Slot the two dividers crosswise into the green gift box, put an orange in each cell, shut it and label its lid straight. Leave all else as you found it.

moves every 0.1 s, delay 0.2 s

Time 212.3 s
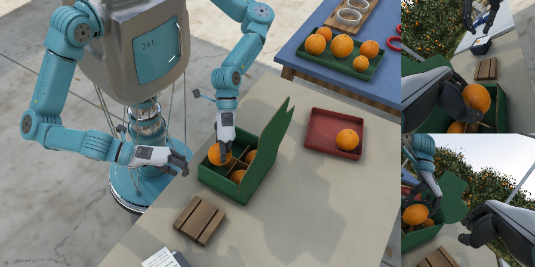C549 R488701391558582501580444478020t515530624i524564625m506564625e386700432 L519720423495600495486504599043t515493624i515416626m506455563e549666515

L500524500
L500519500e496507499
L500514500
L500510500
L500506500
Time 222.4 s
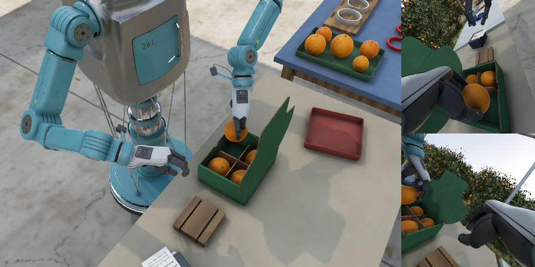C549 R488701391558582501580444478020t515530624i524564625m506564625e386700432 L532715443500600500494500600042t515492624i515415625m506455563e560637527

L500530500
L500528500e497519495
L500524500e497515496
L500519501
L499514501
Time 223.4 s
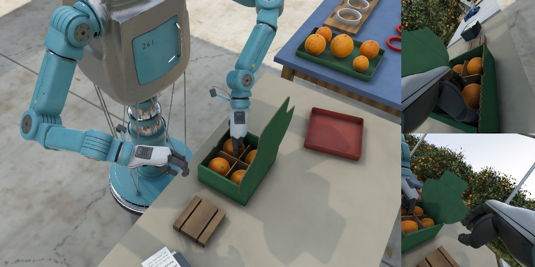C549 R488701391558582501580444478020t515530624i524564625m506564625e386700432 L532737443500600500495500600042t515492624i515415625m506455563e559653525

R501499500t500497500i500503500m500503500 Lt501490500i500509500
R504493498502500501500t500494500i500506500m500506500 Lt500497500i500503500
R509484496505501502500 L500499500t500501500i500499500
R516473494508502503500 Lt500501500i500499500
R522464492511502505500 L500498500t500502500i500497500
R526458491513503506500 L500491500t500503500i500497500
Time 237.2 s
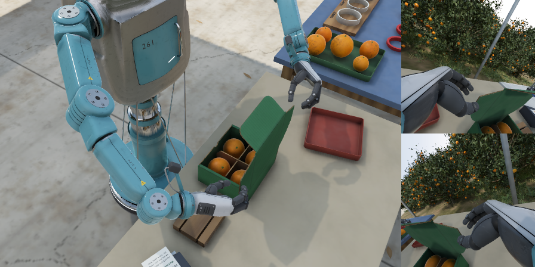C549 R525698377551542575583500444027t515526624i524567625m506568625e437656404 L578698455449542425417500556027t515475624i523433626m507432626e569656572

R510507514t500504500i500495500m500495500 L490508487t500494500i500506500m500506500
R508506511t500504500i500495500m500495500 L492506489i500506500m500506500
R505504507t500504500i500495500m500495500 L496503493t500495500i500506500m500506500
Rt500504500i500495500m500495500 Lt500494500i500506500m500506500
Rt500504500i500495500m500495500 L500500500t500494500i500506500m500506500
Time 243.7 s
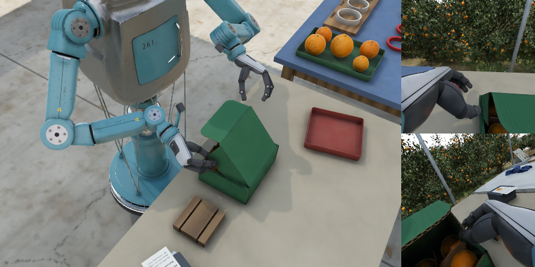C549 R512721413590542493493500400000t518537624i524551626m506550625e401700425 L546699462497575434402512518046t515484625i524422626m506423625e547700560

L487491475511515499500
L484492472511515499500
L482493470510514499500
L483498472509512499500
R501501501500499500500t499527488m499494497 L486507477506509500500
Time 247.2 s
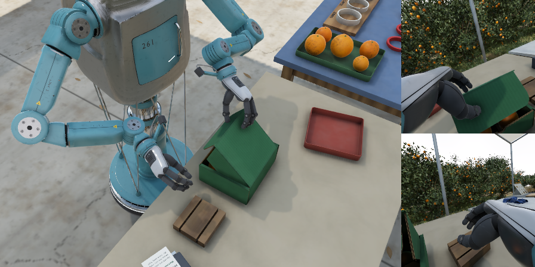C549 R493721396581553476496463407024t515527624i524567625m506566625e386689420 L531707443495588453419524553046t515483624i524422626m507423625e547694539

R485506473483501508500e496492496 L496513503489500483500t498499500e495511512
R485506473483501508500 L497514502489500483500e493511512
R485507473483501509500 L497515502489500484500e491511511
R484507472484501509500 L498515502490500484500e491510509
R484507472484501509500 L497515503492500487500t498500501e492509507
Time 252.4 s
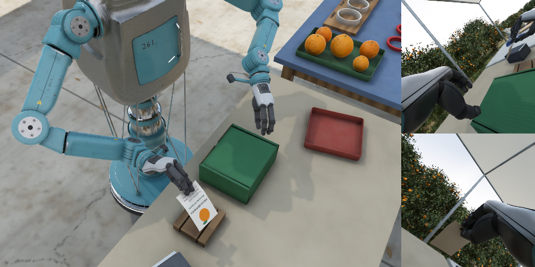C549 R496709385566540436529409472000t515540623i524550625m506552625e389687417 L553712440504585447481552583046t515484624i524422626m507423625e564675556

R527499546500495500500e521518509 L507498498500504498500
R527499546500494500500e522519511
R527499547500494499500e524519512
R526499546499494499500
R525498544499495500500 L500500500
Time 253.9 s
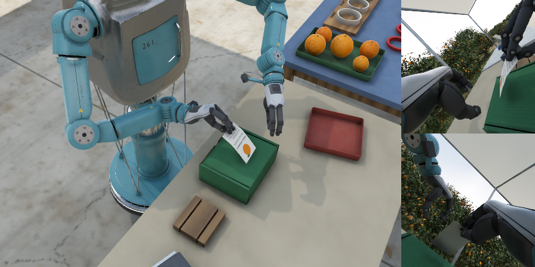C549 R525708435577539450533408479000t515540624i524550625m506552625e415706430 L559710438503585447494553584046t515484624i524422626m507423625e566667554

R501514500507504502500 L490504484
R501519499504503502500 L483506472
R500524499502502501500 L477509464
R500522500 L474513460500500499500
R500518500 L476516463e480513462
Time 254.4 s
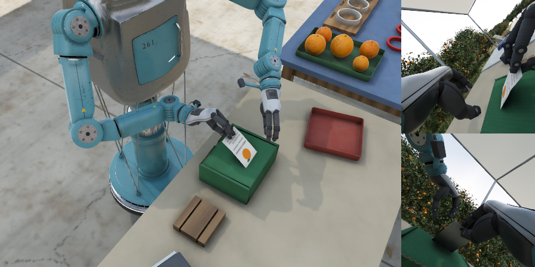C549 R525715435573546450534411468000t515540624i524550625m506552625e416708434 L555712431503585447494553585046t515484624i524422626m507423625e564670547

R500514500m500495497 L485519477e483513476
R500511500 L494522492
R500506501 L499519500
L499514501
L499508500
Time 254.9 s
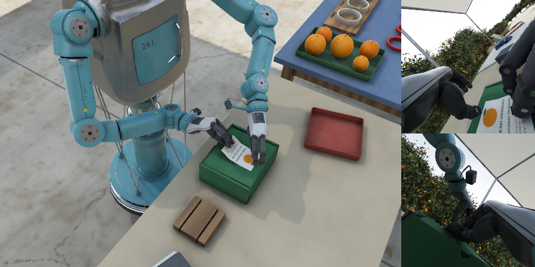C549 R525724435573546449534412467000t514540624i524550625m506552624e416710437 L545721417504585447494553585046t515484624i524422626m507423625e555678532

hold
hold
Lt501504501
R501500500501500501500t501507497i498495498m500496498 Lt501505501
R503499498504500506500t500502499i499498499m500499499 Lt501506501
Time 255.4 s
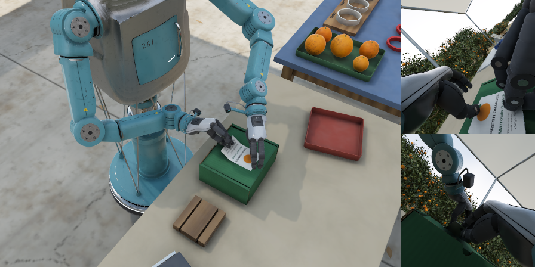C549 R525725435573546449534412468000t514540624i524550625m506552624e416710437 L545723417504585447494553585043t515481624i524422626m507423625e554680532

R504498497507500511500t500499500i500501500m500501500
R504497496509500514500t500499500i500502500m500502500e503495491 Lt501507501
R505497496509500514500t500498500i500502500m500502500e506494490 Lt501508501
R505498495509500514500t500497500i500503500m500503500e509494491
R505499496509500514500t500493500i500507500m500506500 Lt501508501
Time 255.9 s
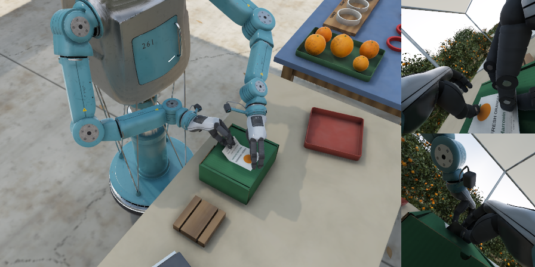C549 R526724434566560454545420460000t514539624i524551625m506553624e417709435 L545723417504585447494553585043t515481624i524422626m507423625e554680532

R504500496507500512500t501486501i500513500m500510501 Lt501509501
R503501497505500508500t501484501
R501502499503500505500t501485501m500506501 Lt502510501
R499502501t502490501
R496500503 Lt502510501
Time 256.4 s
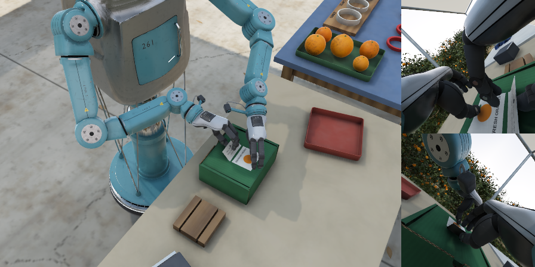C549 R528724433551578464561438450019t514529624i524562625m506563625e421706431 L545723417504585447495553584044t515482624i524422626m507423625e554680532

R493500505t502496501
R494500505 Lt501510501
Rt501497501
Rt500498500 Lt498509500
Rt500499500 Lt497509500
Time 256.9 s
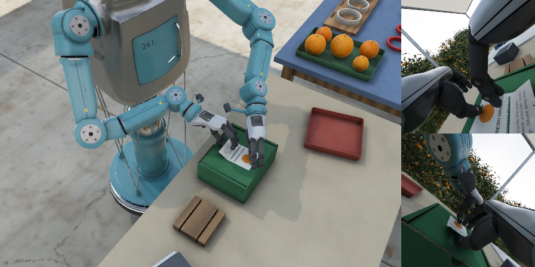C549 R526724434549579464562439450027t516523624i524565625m506565625e421707432 L544723417504585447494553585046t518484625i524422626m507423625e554680532

R499501501 Lt496509500
Rt500500501
R498501500t500501500 Lt496509500
R496500502t499501500 Lt495509500
R494500504t499501500
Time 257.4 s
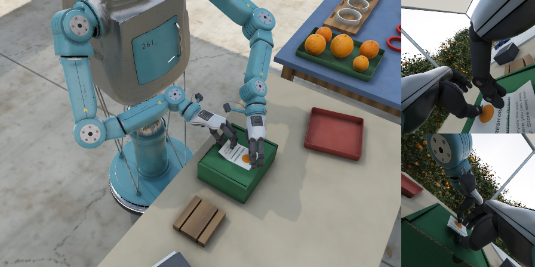C549 R525724435549579464562439450027t516523625i524565625m506565625e420707432 L544723417503585447494553585046t517484625i524422626m507423625e554680532

R493500505t499503500 Lt495508499
R494501504t500504500 Lt495508499
Lt494508499
hold
hold
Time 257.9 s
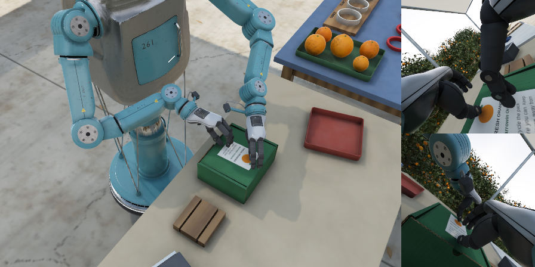C549 R522724437549579464562439450024t515526625i524565625m506565625e418707432 L544723417503585447494553585046t517484624i524422626m507423625e554680532

hold
hold
R502500499 Lt494508501
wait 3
R494498501 L498506504t494509500
R487495499 L493507508
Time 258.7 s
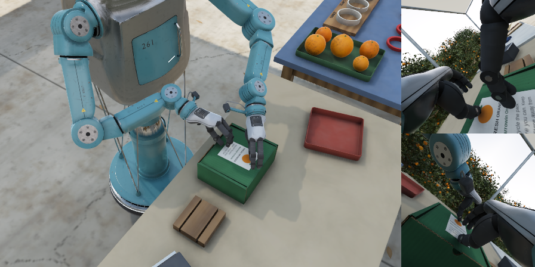C549 R522724437549579464562439450022t515528625i524565625m506565625e418707432 L544723417503585447494553584046t515483624i524422626m507423625e554680532

R482488488e482490486 L488507511
R479482475e477481477 L485507513t499511500
R478480464500498499500e470474472 L484507512501501500500t503512501
R478481459499495499500e464468470 L483507512t505513501
R480482456499492500500e461461471 L483507512t507514501
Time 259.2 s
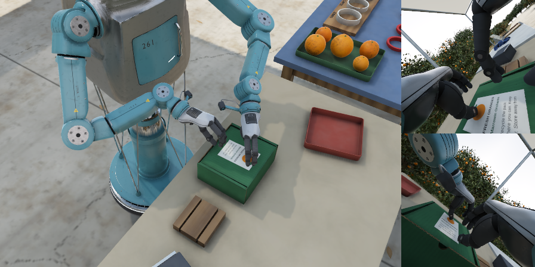C549 R515719432549579464562439450022t515528625i524565625m506565625e411703427 L540724420504585447495553584043t508481624i524422626m507423625e554683536

R482483454499490500500e461457476 L483507512t508514501
R484485455499490499500e464457482 L483508512t509515501
R485488459498491499500e470462487 L483508512t509515501
R489491468499493499500 L483506512501501500500t509515501
R493493478499495499500 L484501512t509515500
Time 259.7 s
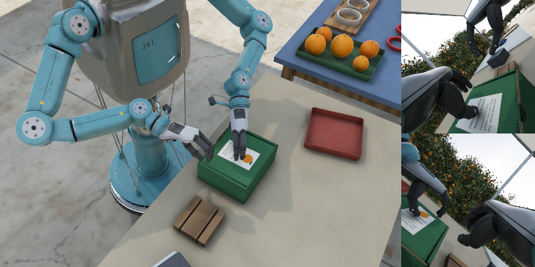C549 R505710409555578470567438460022t515528625i524565625m506565625e391683414 L531724426504585447496553585044t511481624i524422626m507423625e553687540

R497496489 L489487511500501501500t507515500
R499499496500499500500 L497472512
L511467521t499499500e520477519
L523474534t496490500e523475534
L529480541500500501500t495489500e521476544
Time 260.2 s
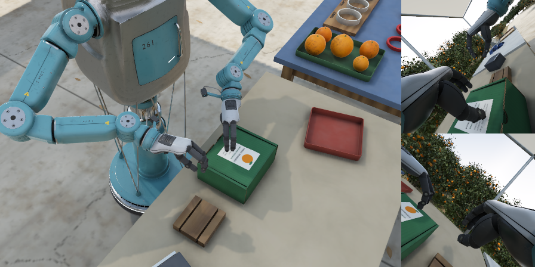C549 R502707399558577474570436467022t515528625i524565625m506565625e385675412 L525718431503585447497553585058t520495625i524422626m507423625e555686543

L530482542t496492500
L529484539
L527485536
L521488528
L514493520
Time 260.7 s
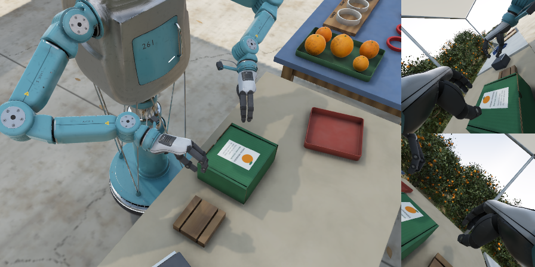C549 R502707399558577474570437467022t515528625i524565625m506565625e385674412 L539706451503585447496553585048t515485625i524422626m507423625e565673565

L507497510
hold
hold
hold
hold
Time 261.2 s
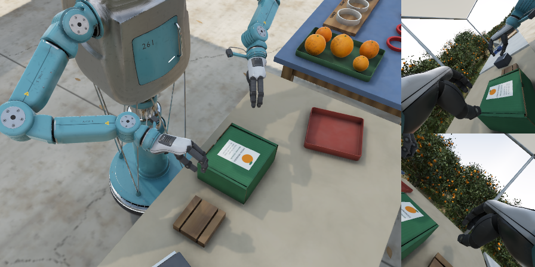C549 R502707399558577474570437467022t515528625i524565625m506565625e385674412 L546703461502585447496553585047t515484625i524422626m507423625e566667576

hold
R499500501
hold
hold
hold
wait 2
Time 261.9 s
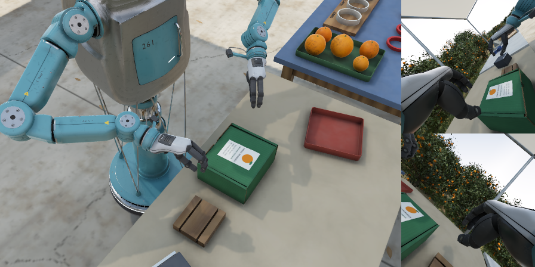C549 R501707399558577474570437467022t515528625i524565625m506565625e385674412 L546703460502585447496553585047t515484625i524422626m507423625e566667575

hold
hold
hold
hold
hold
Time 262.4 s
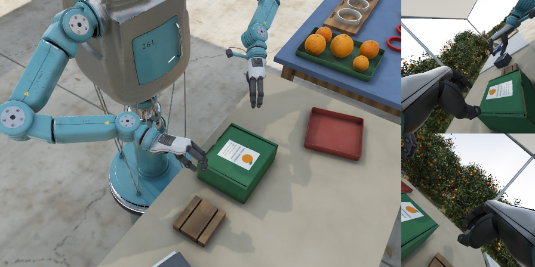C549 R501707399558577474570437467022t515528625i524565625m506565625e385674412 L546703460502585447496553585047t515484625i524422626m507423625e566667575

done
